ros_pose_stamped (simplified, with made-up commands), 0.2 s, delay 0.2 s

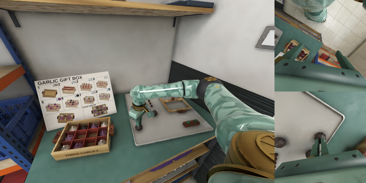R 476 -338 53, 0 0 -100, -22 97 0, 7. L 311 155 417, 0 0 -100, 0 100 0, 110. Base. Head -40 32. Camera 160 -58 534, 65 -55 -53, -65 -76 0
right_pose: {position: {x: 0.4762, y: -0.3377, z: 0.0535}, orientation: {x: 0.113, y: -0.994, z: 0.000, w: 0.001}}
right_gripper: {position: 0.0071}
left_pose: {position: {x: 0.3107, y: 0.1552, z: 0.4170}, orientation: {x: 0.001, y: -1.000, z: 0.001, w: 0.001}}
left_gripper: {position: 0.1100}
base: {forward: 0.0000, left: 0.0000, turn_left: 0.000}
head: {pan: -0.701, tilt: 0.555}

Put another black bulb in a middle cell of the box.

right_pose: {position: {x: 0.4793, y: -0.3327, z: 0.1015}, orientation: {x: 0.112, y: -0.994, z: 0.000, w: 0.000}}
right_gripper: {position: 0.0000}
left_pose: {position: {x: 0.3108, y: 0.1553, z: 0.4169}, orientation: {x: 0.001, y: -1.000, z: 0.001, w: 0.001}}
base: {forward: 0.0000, left: 0.0001, turn_left: 0.000}
